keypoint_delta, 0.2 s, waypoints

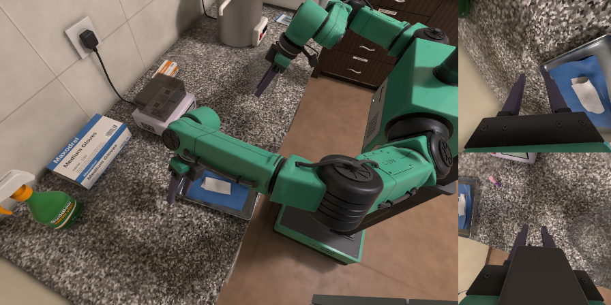R 98 513 540, -40 91 -7, 23 17 96, 28. L -133 580 217, -33 88 -34, 62 47 62, 39. Camera 1485, 0 86 52, 100 0 0

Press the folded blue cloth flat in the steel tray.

R500500500 L500503499499501501499501501
